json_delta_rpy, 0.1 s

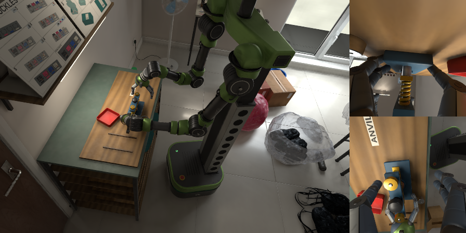R 473 -149 1013, -1 0 -100, -96 29 1, 111, tips 0 -65 146, 12 63 147, -12 63 147. L 546 -34 916, -23 -69 -69, 95 -30 -1, 80, tips 0 50 145, 12 -51 147, -12 -44 146. Base. Camera 558 919 2082, -19 -62 -76, -98 17 11

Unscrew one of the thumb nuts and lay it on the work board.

{"right": {"position": {"x": 0.0, "y": 1.2, "z": 0.3}, "grip": 0.89}, "left": {"grip": 0.52, "thumb": {"thumb_x": 0.0, "thumb_y": -2.6, "thumb_z": -1.5}, "index": {"index_x": 0.0, "index_y": 1.5, "index_z": -1.0}, "middle": {"middle_x": 0.0, "middle_y": 1.5, "middle_z": -1.0}}}
